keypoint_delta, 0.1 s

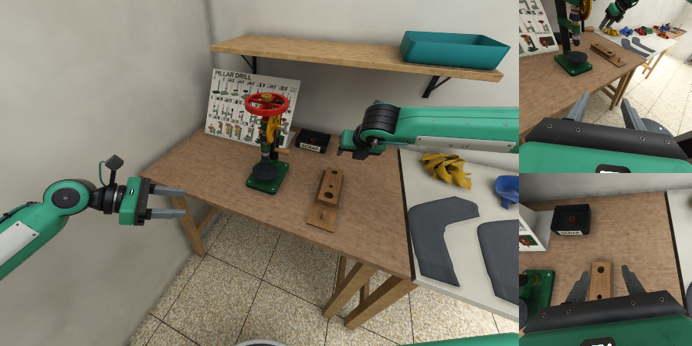R 297 391 524, 13 81 56, 97 1 -24, 60. L -202 399 327, 87 42 26, 28 -1 -96, 60. Head -5 42. Camera 534, 0 67 74, 100 0 0

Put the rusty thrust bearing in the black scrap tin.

R503500490500502498500502498 L500500501
